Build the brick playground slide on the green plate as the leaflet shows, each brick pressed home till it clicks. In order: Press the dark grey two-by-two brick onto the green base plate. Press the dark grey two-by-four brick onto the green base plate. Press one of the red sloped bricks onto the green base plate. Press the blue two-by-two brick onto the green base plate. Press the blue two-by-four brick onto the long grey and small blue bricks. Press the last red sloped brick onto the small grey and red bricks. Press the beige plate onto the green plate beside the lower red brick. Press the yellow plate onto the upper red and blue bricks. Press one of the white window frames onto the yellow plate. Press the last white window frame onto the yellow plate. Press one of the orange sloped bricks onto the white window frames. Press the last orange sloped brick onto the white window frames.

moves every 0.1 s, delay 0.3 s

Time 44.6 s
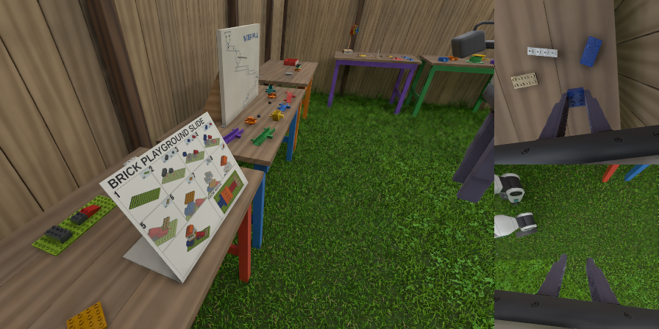C534 R586562321500600500551500586039e617510255 L337621313500600500406500534030e405527298

L528504546
L528507546
L528510545
L524515538500501500500
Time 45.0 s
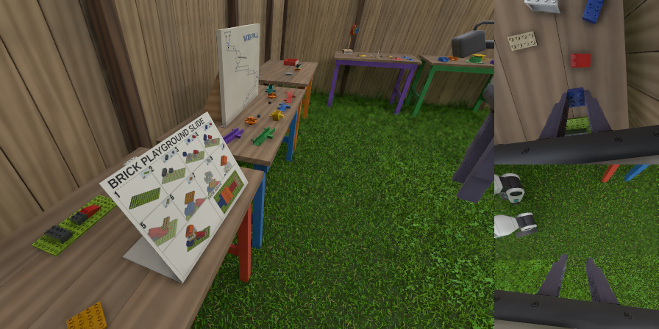C534 R586562321500600500551500586039e617510255 L350621333500600500406501535030e413530302

L518519529
L509519515501500500500
L502517505
L499512501
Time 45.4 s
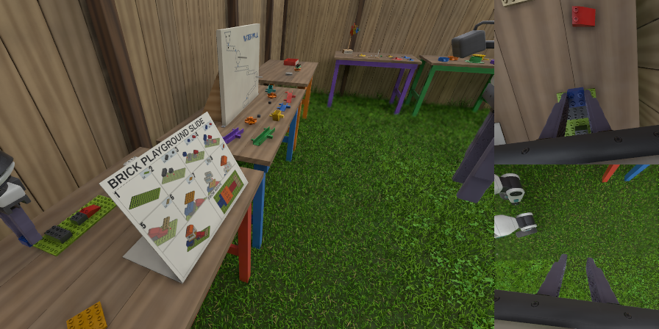C534 R586562321500600500551500586039e617510254 L361627351500600499407501536030e416539304

L499507500
hold
hold
hold
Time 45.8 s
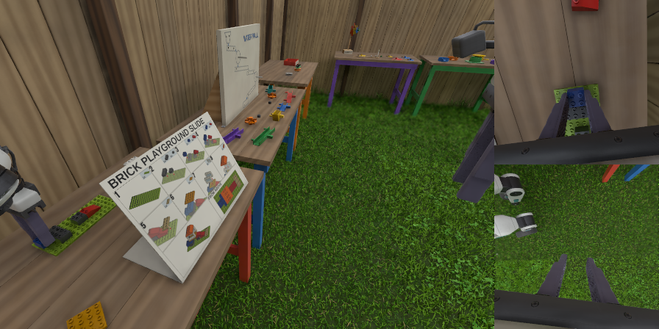C534 R586562321500600500551500586039e617510255 L362633354500600500406500535030e414545304

L501501502
L501503503
hold
L500502500
L500503500
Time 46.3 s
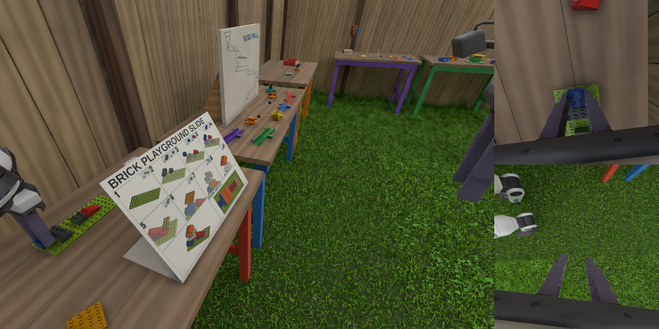C534 R586562321500600500551500586039e617510255 L362633354500600500406500535030e414545304

L500505500
L500506500
L500507500
L500511500
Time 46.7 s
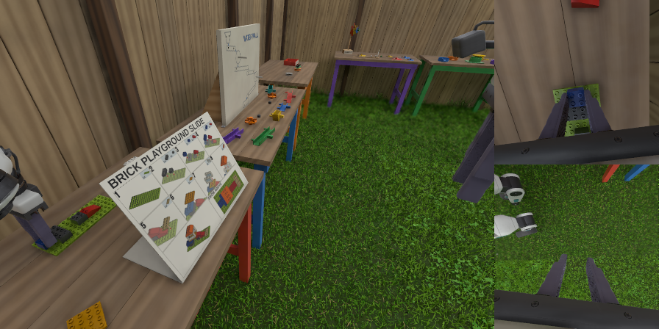C534 R586562321500600500551500586039e617510255 L363635354500600500406500535030e414546303

L500513500
hold
hold
hold
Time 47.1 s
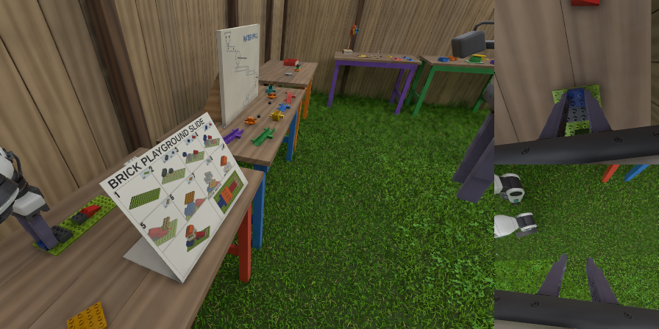C534 R586562321500600500551500586039e617510255 L362636355500600500407500536031e413548303

L500506499
L500502499500500500514
L500501499
L500500500
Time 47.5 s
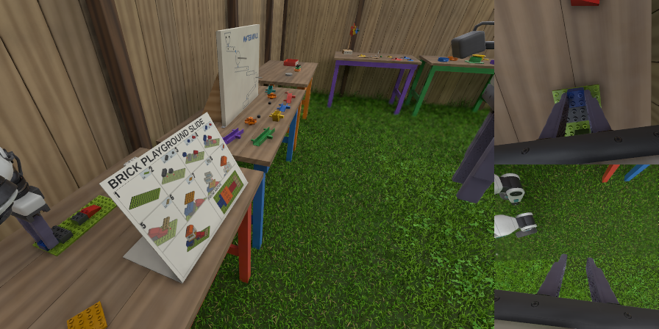C533 R586562321500600500551500586039e617510255 L362636355500600500407500536030e412548303

hold
hold
hold
hold
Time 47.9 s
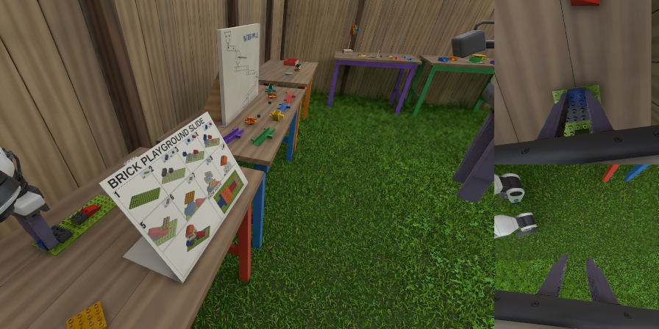C534 R586562321500600500551500586039e617510255 L363636354500600500407500536044e414547303

hold
L500490500
L498480498500500500510
L492477490500502500500
L485481479500505500500
L477488468500507500500e496480499
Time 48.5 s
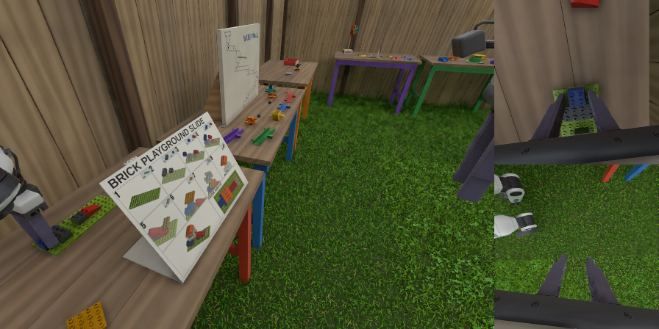C534 R586562321500600500551500586039e617510254 L363633354500600500407500536044e414546303

L471494461500509500500e490483496
L469500458499509500500e485489494
L469502459499509500500
L469504458500510500500
